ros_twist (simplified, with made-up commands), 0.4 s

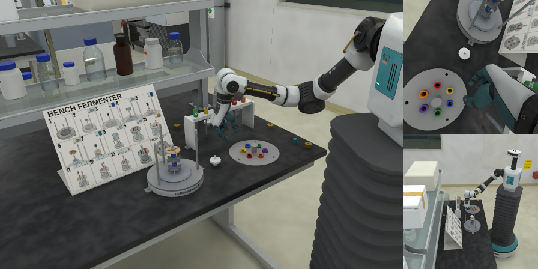R 391 -429 83, -47 -15 -87, 83 27 -50, 17, tips 15 24 125, 15 69 125, 7 43 74, -10 40 66, -21 39 59. Base. Camera 567 758 710, -5 -88 -46, -100 7 -4

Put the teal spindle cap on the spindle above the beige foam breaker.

twist: {linear: {x: -0.088, y: -0.031, z: -0.026}, angular: {x: -0.52, y: -0.05, z: -0.46}}
gripper: {position: 0.018}
thumb: {thumb_x: 0.000, thumb_y: 0.000, thumb_z: 0.000}
index: {index_x: 0.000, index_y: 0.000, index_z: 0.000}
middle: {middle_x: 0.000, middle_y: 0.000, middle_z: 0.000}
ring: {ring_x: 0.000, ring_y: 0.000, ring_z: 0.000}
little: {little_x: 0.000, little_y: 0.000, little_z: 0.000}
cmd_vel: {linear: {x: 0.000, y: 0.000}, angular: {z: 0.000}}
